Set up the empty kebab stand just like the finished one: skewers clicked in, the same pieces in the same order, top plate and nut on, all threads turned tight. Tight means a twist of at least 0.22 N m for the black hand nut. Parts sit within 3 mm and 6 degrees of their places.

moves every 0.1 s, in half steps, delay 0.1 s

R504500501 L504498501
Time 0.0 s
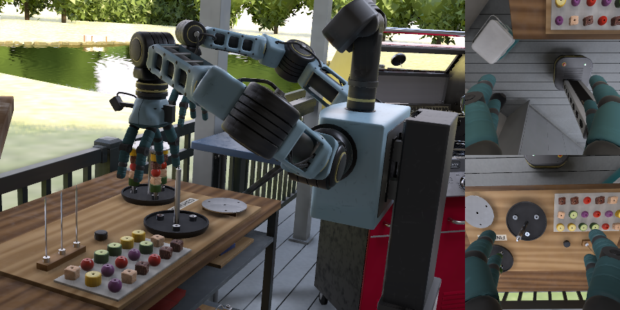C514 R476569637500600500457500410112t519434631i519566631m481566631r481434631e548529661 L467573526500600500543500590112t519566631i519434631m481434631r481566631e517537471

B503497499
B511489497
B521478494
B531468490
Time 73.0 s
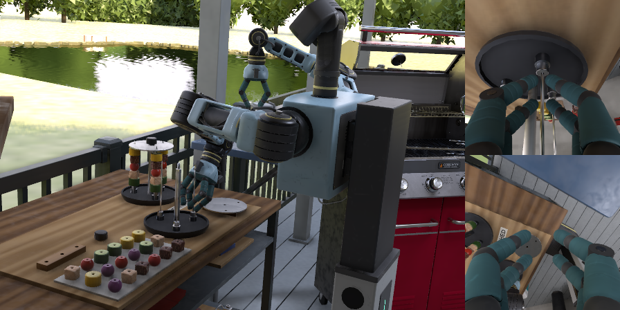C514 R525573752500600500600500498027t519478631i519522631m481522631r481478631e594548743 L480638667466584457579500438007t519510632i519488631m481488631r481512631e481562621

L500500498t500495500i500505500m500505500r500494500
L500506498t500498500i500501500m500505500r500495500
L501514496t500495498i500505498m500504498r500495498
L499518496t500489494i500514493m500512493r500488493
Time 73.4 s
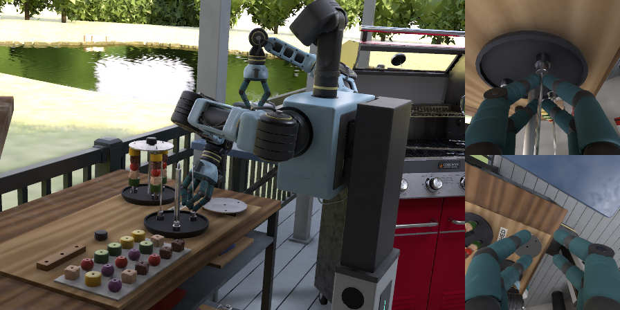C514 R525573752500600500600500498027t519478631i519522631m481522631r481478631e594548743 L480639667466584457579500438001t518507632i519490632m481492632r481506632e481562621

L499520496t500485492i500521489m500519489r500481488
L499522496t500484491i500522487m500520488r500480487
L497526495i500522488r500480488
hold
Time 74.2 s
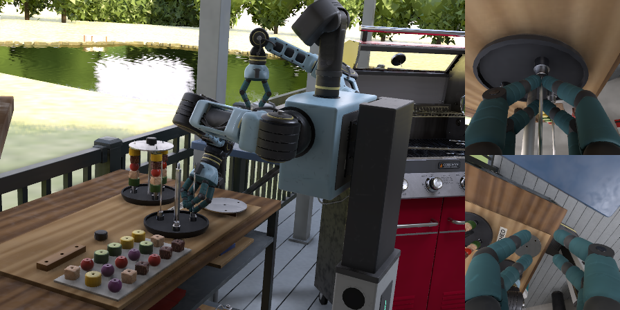C514 R525573752500600500600500498027t519478631i519522631m481522631r481478631e594548743 L480640667466584458579501438000t517506631i519491630m481494630r481504630e481563622

L498502498t501498497i500507496m500504496r500496496
L498496498t501510500i500493500m500490500r500511500
L498492498t501514500i500488501m500485501r500516501
L503490496t501514501i500485502m500487502
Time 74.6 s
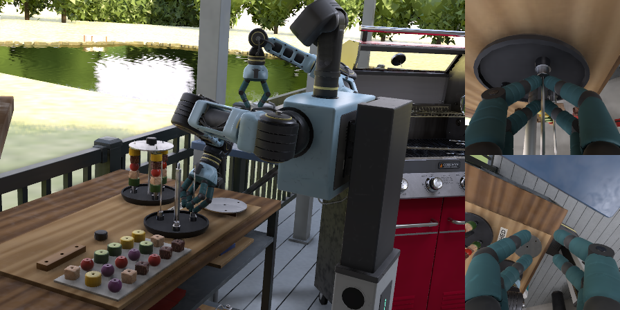C514 R524574752500600500600500498027t519478631i519522631m481522631r481478631e594548743 L479640667467584458579500438006t518512630i519490629m481490629r481509629e481563622

L505486497t501508501i500491501
L510470503t500502501i500497501
L514452514
L515428518t500499500
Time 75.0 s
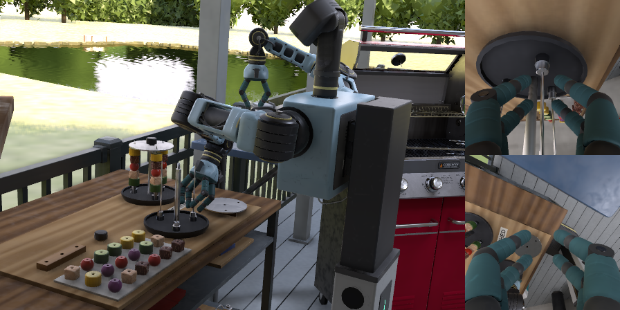C514 R525573752500600500600500498027t519478631i519522631m481522631r481478631e594548743 L480637667466584458579500438027t519522631i519479631m481480631r481520631e481562622

L516410516
L511386510
L506370503e511426494
L502360498e518412490
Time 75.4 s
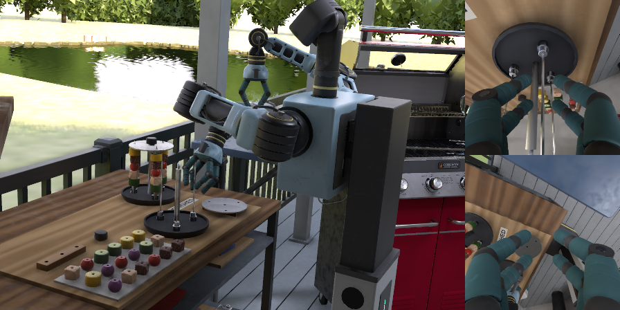C514 R525573752500600500600500498027t519478631i519522631m481522631r481478631e594548743 L482622670466584458579500438026t519521631i519479632m481479631r481521631e483556622

L497360492t500502500i500497500m500497500r500503500e526398486
L484378469502496498500e518394462
L464404440505492497500t500502500e501398436
L445444409509488495500e478418406
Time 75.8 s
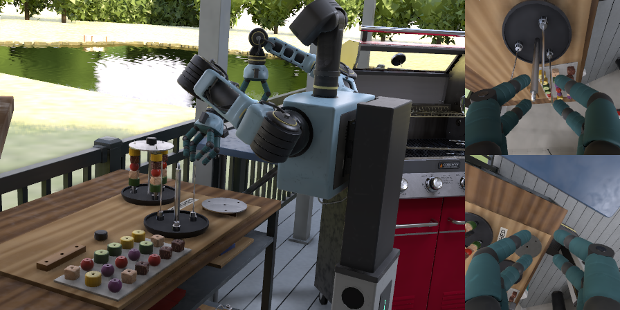C514 R525573752500600500600500498027t519478631i519522631m481522631r481478631e594548743 L481601669467585458579501438030t519523631i519477632m481477631r481523631e485540619

L430476387511486494500e458444387
L423500375511484492500e448470373
L422508373511484492500e449486367
L422512373511484492500e451502363
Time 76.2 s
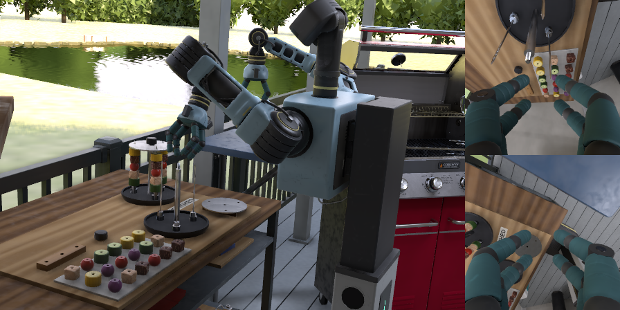C514 R525573752500600500600500498027t519478631i519522631m481522631r481478631e594548743 L470596652473588461583501445031t519523631i519476632m481477631r481524631e480528601

L422512373513484492500e456518360
L422516371513482492500e464528359
L422524371513482492500e475536365
L425540376509486493500e486538379
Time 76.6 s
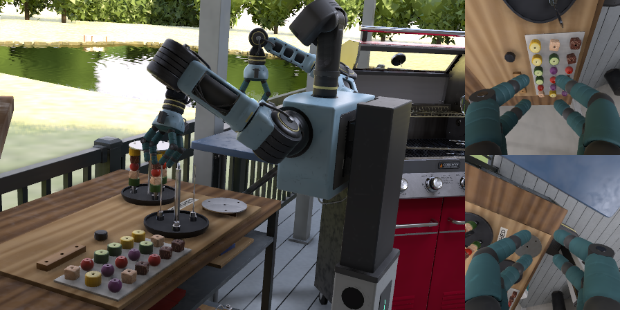C514 R525573752500600499600500498027t519478631i519522631m481522631r481478631e595548743 L457598632481592466588501453031t519523631i519476632m481477631r481524631e472529578

L428558382507490495500e491544396
L435576391e491558410
L440590400e490572420
L443600405e490582430
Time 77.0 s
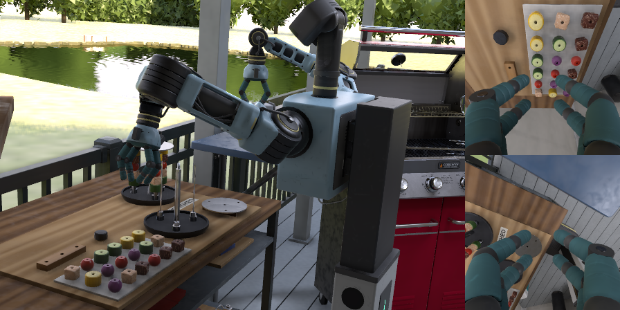C514 R525573752500600500600500498027t519478631i519522631m481522631r481478631e595548743 L445607614485594470590500457031t519523631i519476632m481477631r481524631e470536559

L445606409e493586436
L446606411e501578441
L450602414e503576450
L458586427e506560460
